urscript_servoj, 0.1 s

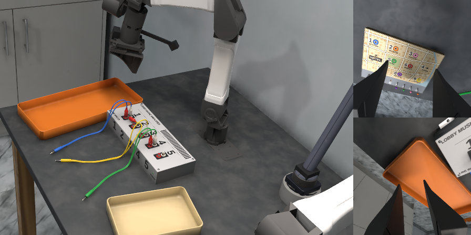R joints -53 1 98 68 92 -28, 212 -548 945, 10 -20 -97, 44 89 -13, 37. L joints -1 24 78 78 88 4, 398 293 911, 1 -4 -100, -8 100 -4, 75. Camera 886 604 1680, -49 -66 -56, -84 52 13
servoj([-0.9304, 0.0107, 1.7140, 1.1947, 1.6043, -0.4807]) # right
rq_move(129) # right
servoj([-0.0100, 0.4146, 1.3599, 1.3552, 1.5273, 0.0678]) # left
rq_move(0) # left

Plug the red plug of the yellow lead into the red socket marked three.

servoj([-0.8627, -0.0860, 1.7893, 1.1583, 1.6455, -0.2871]) # right
rq_move(150) # right
